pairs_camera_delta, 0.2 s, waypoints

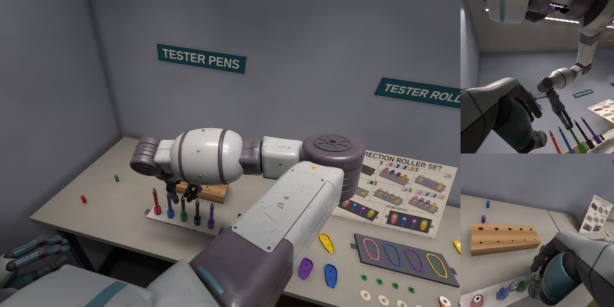R -171 156 794, -17 82 55, 82 -19 54, 23, tips 22 37 153, 34 79 155, 9 80 155. L -470 280 616, 71 -12 69, -28 86 43, 30, tips 22 -33 154, 30 -83 155, 6 -84 154. Base. Camera 1598, 8 -80 -60

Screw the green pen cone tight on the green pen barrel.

R: position x=+0 y=-1 z=-1 rotation rx=+0.9 ry=-8.8 rz=-6.6 grip=-1 thumb thumb_x=+0 thumb_y=+0 thumb_z=+0 index index_x=+0 index_y=-1 index_z=+0 middle middle_x=+0 middle_y=+0 middle_z=+0 | L: position x=+0 y=+0 z=+0 grip=+1 thumb thumb_x=+0 thumb_y=+0 thumb_z=+0 index index_x=+0 index_y=+0 index_z=+0 middle middle_x=+0 middle_y=+0 middle_z=+0 | base forward=+0 left=+0 turn_left=+0.0
